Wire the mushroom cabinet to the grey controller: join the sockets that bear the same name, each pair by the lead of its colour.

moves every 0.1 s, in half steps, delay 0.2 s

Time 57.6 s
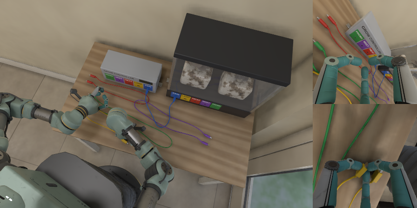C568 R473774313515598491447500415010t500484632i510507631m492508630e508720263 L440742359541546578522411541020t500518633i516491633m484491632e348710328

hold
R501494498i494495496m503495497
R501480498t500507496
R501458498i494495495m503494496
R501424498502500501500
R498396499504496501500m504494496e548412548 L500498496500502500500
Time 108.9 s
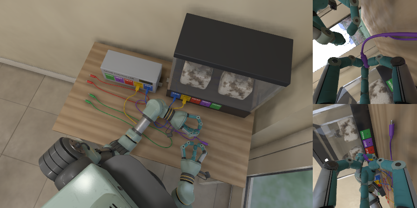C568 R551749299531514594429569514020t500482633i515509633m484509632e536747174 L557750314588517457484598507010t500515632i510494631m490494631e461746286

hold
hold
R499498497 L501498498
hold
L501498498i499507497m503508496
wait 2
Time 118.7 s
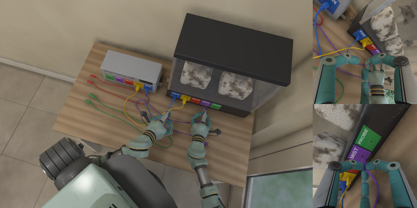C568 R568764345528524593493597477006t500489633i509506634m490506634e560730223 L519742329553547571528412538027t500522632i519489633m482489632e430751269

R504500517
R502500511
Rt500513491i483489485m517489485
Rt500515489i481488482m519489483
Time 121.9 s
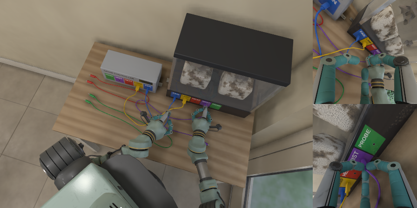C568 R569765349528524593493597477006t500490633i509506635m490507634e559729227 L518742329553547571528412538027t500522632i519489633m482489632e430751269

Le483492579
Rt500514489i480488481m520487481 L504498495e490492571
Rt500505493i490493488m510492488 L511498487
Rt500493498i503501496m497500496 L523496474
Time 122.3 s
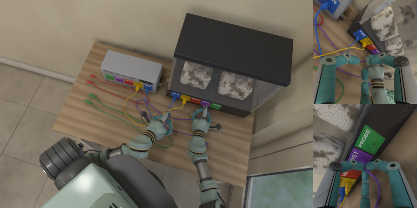C568 R569765349528524593493597477006t500490633i509506635m490507635e559729227 L518742329553547571528412538027t500522632i519489633m482489632e427750280

Rt500487501i511506498m490505498 L534496460
R496494488t500487502i512507500m489506500 L541494453
R493486474t500493501 L540496455
R489472455497500501500i503502501m497502501 L529496468
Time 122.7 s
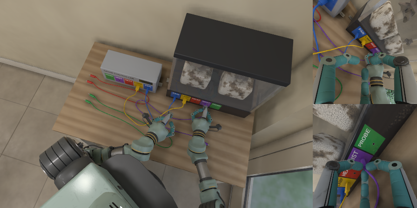C568 R569765348528524593493597477019t500481633i515508632m485509631e559729226 L522742325553547571528412538027t500522632i519489633m482489632e432751279

R482450434495500502500 L517496483
R476430412488500504500
R469414394483500506500 L501498496
R473416389471500508500
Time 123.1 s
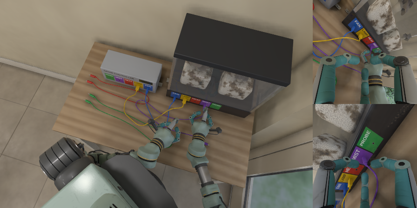C568 R567760341528526592492597475031t500477633i520512633m480512633e566728218 L527742320553547571528412538027t500522632i519489633m482489632e436751276

R484440400458502516500
R498466416443504521500
R510494433430506527500
R518514447422506532500 L497498501
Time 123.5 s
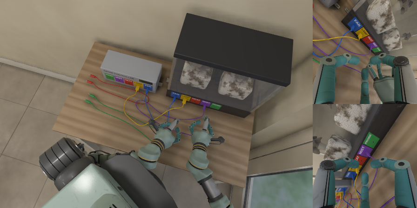C568 R563748322527547584484588456030t500477633i520512633m480512633e578720209 L527742320553547571528412538027t500522632i519489633m482489632e436751275

R526528454416508535500
R531538456409512536500
R531538456405512537500
R528534459411512533500
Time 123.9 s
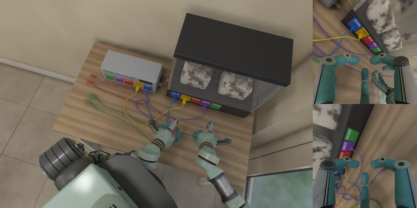C568 R567753314519579559470562427030t500477633i520512633m480512633e586706217 L527742320553547571528412538027t500522632i519489633m482489632e436751276

R524528464423510529500
R516520474443510521500
R510514480460506515500
R502506488478504509500
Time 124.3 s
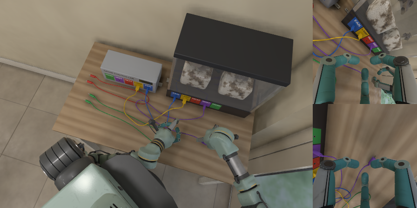C568 R572760306505599514458515411030t500477633i520512633m480512633e585695231 L527742320553547571528412538027t500522632i519489633m482489632e436751275

hold
hold
hold
R498500499t500502500i499499500m501499500
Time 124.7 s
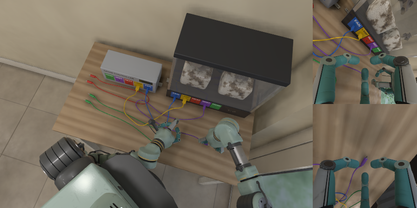C568 R572761304500600500455500411030t500477633i520512633m480512633e584694235 L527742320553547571528412538027t500522632i519489633m482489632e436751275

R491516496t500503499i497498499m502498499
R484534492500498500500t500507497i491495495m508495495
R479554488t500503499i496498498m504498498
R481562489t500507497i491495495m509495495
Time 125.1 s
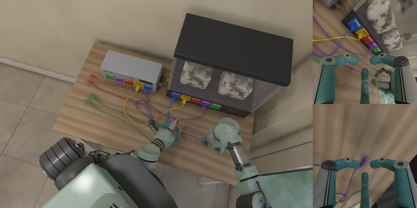C568 R571764304500600500455500411023t500480632i517510631m483510631e583695235 L527742320553547571528412538027t500522632i519489633m482489632e436751275

R486558492500498500500t500498502i503502503m497502503
R491546495
R496526499
R499510497
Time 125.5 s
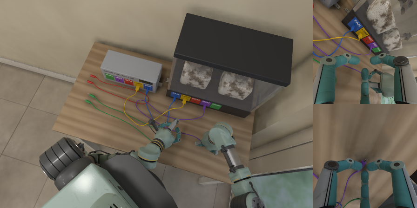C568 R569773302500600500456500410019t500482632i515509632m485509631e580701234 L527742320553547571528412538027t500522632i519489633m482489632e436751275

hold
Ri501500500
hold
hold
Rt500505500i496498500m504497500 L489500500499502497500t500499500i499501500m501500500
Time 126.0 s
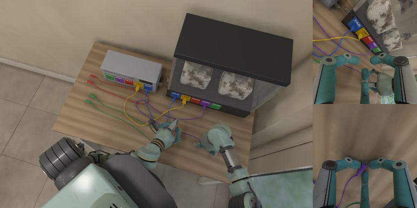C568 R569775302500600500457500410024t500480633i517510633m483510633e580702234 L527742320553547571528412538027t500522632i519489633m482489632e436751275

L480502503498504495500t500497498i495503497m504502498
Rt500505500i496498500m504497500 L470504506496506492500t500499500i499501500m501500500
Rt500499500i496497500m500501500 L464504506497508490500t500497499i496503498m504503498
Ri496497500m499500500 L454504508496510488500t500498501i499500501m501501501
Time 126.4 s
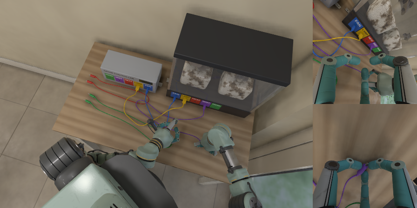C568 R569775302500600500457500410016t500484633i514508633m485508633e580702234 L525743321555546569527411538022t500520632i516491631m484490631e432751277

Ri498498500 L446506512495510485500t500499499i498501499m502501499
Rt500504498i497498497m505497497 L437508513494512483500t500496498i494503497m506503497
R498496499t500507496i494497495m509495494 L433510513492514482500t500499500i499501500m501501500
R498480499t500509495i491495493m511494493 L429510514493514480500t500497499i496502498m504502498
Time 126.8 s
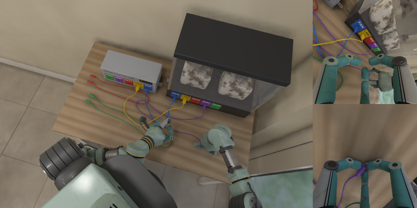C568 R569775302500600500456500410013t500484632i511507632m487508632e580702234 L516744323564543564521411539014t500517631i512493630m488493630e417748283

R498456499i493494494m507495495 L426510515491516479500t500502502i503498503m496498503
R500420500t500508496m505494497 L424510514491516479500
R500390500i495493496 L423510516491516479500
R496364500504498501500 L424510514493516478500i502499501
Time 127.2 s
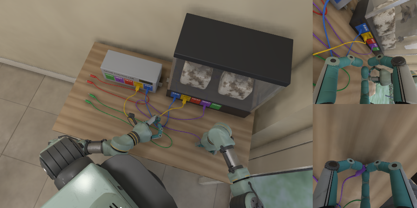C568 R569768302500600500456500410009t500485632i508507630m491507630e582699234 L504746325574538556514411543018t500518632i514492632m485492632e395738292

R486356503510496502500t500508495 L424512514493516478500
R457372512528484506500 L424512514493516478500
R421402524547472511500 L425510512491516478500
R389442533567462515500i496492495m503493496 L425510512491516478500
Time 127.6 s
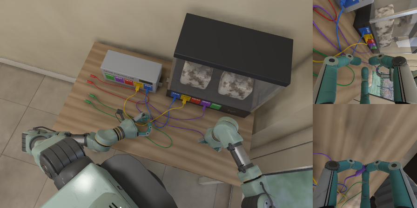C568 R567748304499600506459505409008t500485632i508507631m491507631e588687233 L493748328581532548508411545020t500518633i515491633m484491633e376723295

R369474541579456517500 L428510509491516479500
R363492545589456514500 L435506501492516482500
R359500550593456509500 L447496488492514482500
R359508550597460504500e412666433 L455488477494512483500
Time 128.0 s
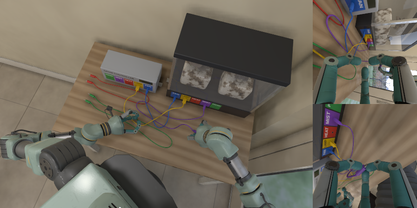C568 R544741313483586548481545413008t500485632i508506631m491507631e587699224 L480750330589524538502413550020t500518633i515491633m484491633e365716285

R359516550598462501500e391664433 L467482468495510485500
R365530547595468497500m502492497 L488484470496508488500
R372542546591474496500 L510486474
R386554542583480495500e395590467 L527488478
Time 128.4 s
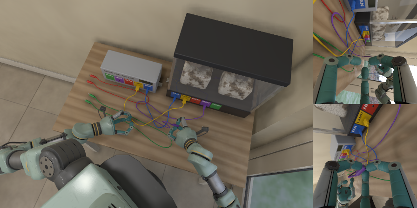C568 R523742321470556578495580440008t500485632i508506631m491506631e572725214 L476748326593518533498415552020t500518633i515491633m484491633e363715274

R396558538575482494500i497492496e411562488 L537490480
R415552528562486495500e430540504 L543496488
R435540518546488496500 L543506499
R459524508529492498500 L532508506
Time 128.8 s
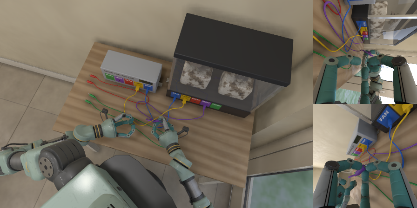C568 R504751329462516591502599483008t500485632i509506631m491506631e556737211 L482747323593516532497415553020t500518633i515491633m484491633e365717276

hold
R492502499t500509494i497492496m501492497
Rt500510495i492494494m507495494
hold
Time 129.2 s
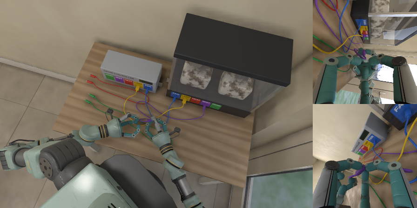C568 R500753330460508591503600492008t500485632i508506631m491506631e551740212 L485748324593516532497415553020t500518633i515491633m484491633e367719279

hold
hold
hold
R501496496
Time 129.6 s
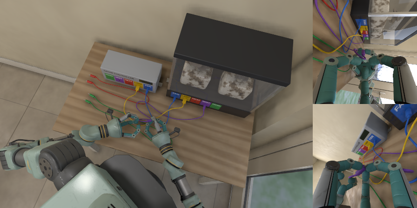C568 R500753330460508591503600492008t500485632i508507631m492507631e551740212 L485748324593516532497415553020t500518633i515491633m484491633e367719279

hold
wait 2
R501498498 L509500499496504509500
L517502500493508519500
R501498498 L531504503490512526500
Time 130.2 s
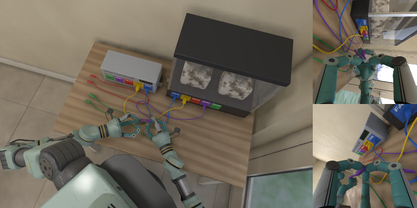C568 R501753330460508591503600492008t500485632i508507631m492507631e551740212 L485748324593517532497415553020t500518633i515491633m484491633e367719280

L538510506490510526500
L540510508492508521500
L538510508
L534506506
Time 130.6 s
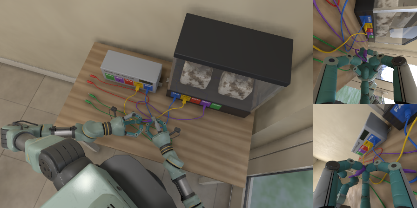C568 R501753330460509591503600492008t500485632i508507631m492507631e551740212 L491750325592531525512419557020t500518633i515491633m484491633e370711306

L530506505
L520502503
hold
hold
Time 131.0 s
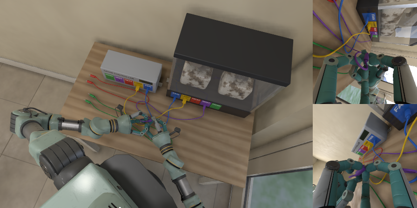C568 R501753330460508591503600492008t500485632i508507631m492507631e551740212 L496751326591533524514420558020t500518633i515491633m484491633e375712312

L501498498
hold
hold
hold
hold
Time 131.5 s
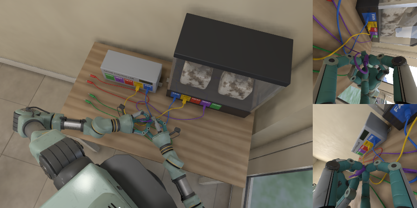C568 R501753330460508591503600492008t500485632i508507631m492507631e551740212 L496752327591534524515420558020t500518633i515491633m484491633e375712313

hold
L501498496
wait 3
L500496496t500495500i496502500m504502500
Li495503500
Lt500495500m505502500
L501496496t500496500i495503500m505503500
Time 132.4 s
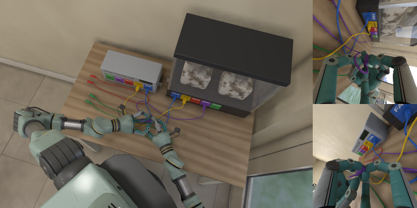C568 R501753330460508591503600492008t500485632i508507631m492507631e551740212 L497752326591533524514420558016t500516633i514492633m486492633e375712313

Lt500501500i495503500m504503500
Li495503500m504503500
Li500500499m505503500
Lt500496498i495502496m504502497
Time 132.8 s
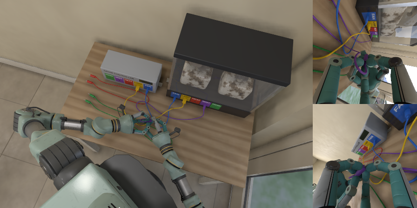C568 R501753330460508591503600492008t500486632i508507631m492507631e551740212 L497751326591534524515420558007t500514633i509495634m491495633e375712313

Lt500490494i488506490m511505490
Lt500488493i484508487m513507487
hold
hold
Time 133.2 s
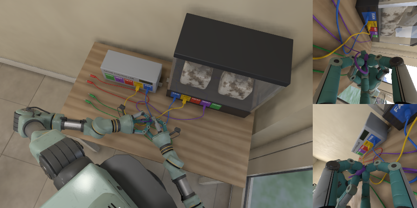C568 R501753330460509591503600492008t500486632i508507631m492508631e551740212 L497751326591534524515420558006t500513633i509494633m492495633e376712313

Rt500508496i494494495m505494496
Rt500502498i501498498m499498499
Rt500495500i509502501m491502501
Rt500493500i511504502m489503502
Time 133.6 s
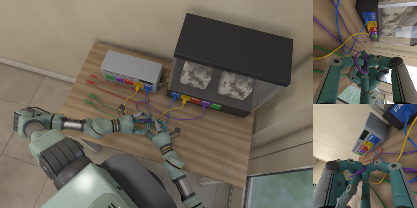C568 R501753330460509591503600492008t500485633i508507631m492508631e551740212 L497751326591533524514420558006t500513633i509494634m492495633e375712313

Rt500493500i511504502m488504502
Rt500496500i509503501m494503501
Rt500499500i503501500
Ri499500500m498500501
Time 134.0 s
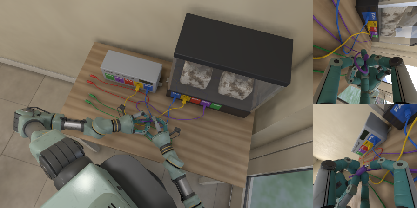C568 R501753330460508591503600492030t500478632i521512633m481511632e551740212 L497751326591534524515420558006t500513633i509494634m492495633e376712313

Ri498499500
hold
R506496489
R517494477
R529494464m499499501
R533494457m501500500
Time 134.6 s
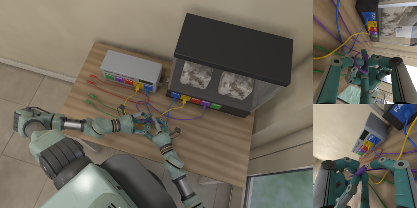C568 R501753329460508591503600492029t500478633i519511632m480511633e552740211 L497751326591534523515420558006t500513633i509494634m492495633e376712313

R529494464
R517494477
hold
hold
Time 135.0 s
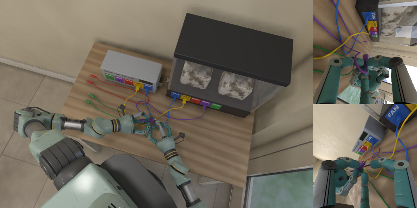C568 R506752323460509591503600492028t500478633i519511632m481511633e556738205 L497751326591534524515420558006t500513633i509494634m492495633e376712313

hold
L486500510504492501500
L468504522509484505500
L444508541515472510500e471504451
L424512559522462515500
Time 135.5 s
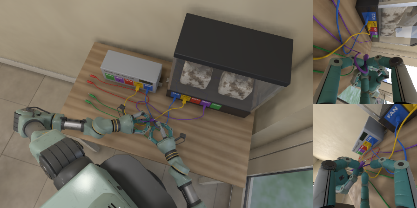C568 R507752323460509591503600492028t500478633i519511632m481511633e556738205 L495752328590534527513419557006t500513633i509494634m492495633e374713311

L408516574528452517500
L398518583531448520500t500487491i483511485m516509485
L394520588531444520500t500486490i481512483m517510483
L393520592533444521500t500485489i480513481m519511482
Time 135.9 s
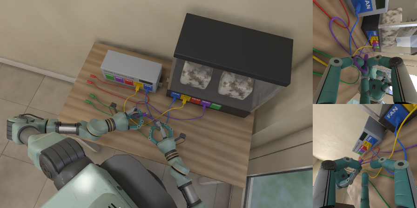C568 R506752323460508591503600492028t500478633i519511632m481511633e556738205 L483754338580536548509414550006t500513633i509494634m492495633e369714300

L393522592533442521500i479513481
L393522592533444521500t500484489
L400522589530446518500m519511481
L413520583526452516500
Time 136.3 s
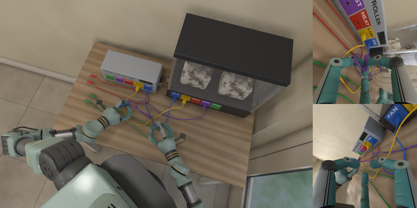C568 R506752323460509591503600492028t500478633i519511632m481511633e556738205 L465758354556533576506407536006t500513633i509494634m492495633e369719287

L443520573519466511500
L472518562512480509500t500486489i480512481m518510483
L495516552t500487491i482511483m517509485
L505512543502496501500t500488492i483510485m515509487
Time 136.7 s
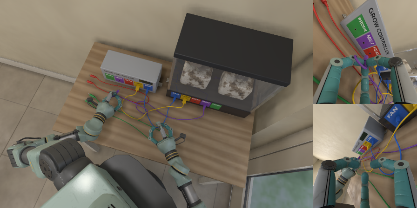C568 R506752323460508591503600492028t500478633i519511632m481511633e556738205 L451762368533525591507403524006t500512633i509494635m492495633e374726282

L507506526
hold
L502498501
hold
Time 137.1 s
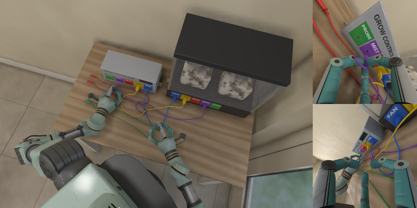C568 R506752323460509591503600492028t500478633i519511632m481511633e556738205 L452764376530524592507403523006t500512633i509494635m492495634e377728286

hold
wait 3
L504498506504496500500
L508498514506492500500
L508498518506490500500
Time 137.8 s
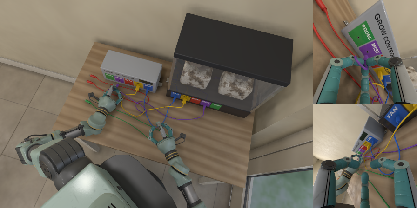C568 R506752323460509591503600492028t500478633i519511632m481511633e556738205 L452764376530524592507403523006t500512633i509494635m492495634e378728286

L508496518
L505498515
L505498515
L503500514
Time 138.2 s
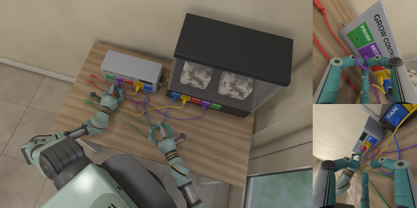C568 R507752323460509591503600492028t500478633i519511632m481511633e556738205 L453764379526521594506402520006t500512633i509494635m492495634e382731286

L504502512
L504502512t500487491i481512483m517510485
Lt500486490i480512481m519511483
Lt500484488i478513478m520511481
